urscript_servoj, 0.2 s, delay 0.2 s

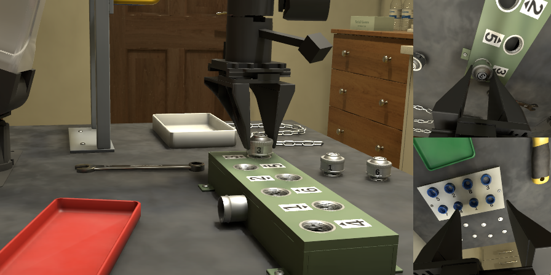R joints 1 25 75 80 89 -2, 397 -296 117, 0 1 -100, -4 100 1, 75. L joints 14 17 99 65 90 114, 401 173 61, -1 -1 -100, -98 -18 1, 31. Camera 216 -499 206, 17 96 -20, 99 -17 2
servoj([0.0113, 0.4300, 1.3166, 1.3992, 1.5608, -0.0273]) # right
rq_move(0) # right
servoj([0.2418, 0.2972, 1.7211, 1.1291, 1.5635, 1.9965]) # left
rq_move(150) # left

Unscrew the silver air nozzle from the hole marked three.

servoj([0.2420, 0.2968, 1.7240, 1.1223, 1.5691, 1.9972]) # left
rq_move(99) # left
